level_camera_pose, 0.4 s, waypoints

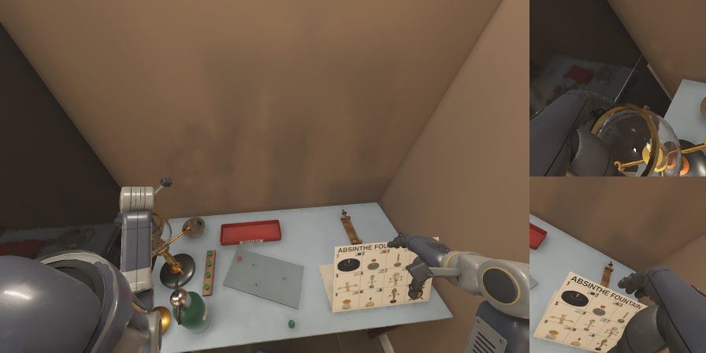R 334 483 199, 0 100 0, 11 0 99, 96, tips 15 -12 123, 21 106 124, 4 106 125, -13 107 122, -28 104 102. L -406 577 377, 1 100 0, 89 -1 -45, 96, tips 15 13 123, 20 -108 123, 3 -107 125, -13 -103 122, -28 -101 104. Base. Head 18 43. Camera 959, 0 68 73, 100 0 0
R583621300500600500511500599096t500500500i500500500m500500500r500500500l500500500 L398644344501600500589499455096t500500500i500500500m500500500r500500500l500500500 B500500500 E500500

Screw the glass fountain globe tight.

L399645344501600499530499405091t500463504i500520505m501512501r501504501
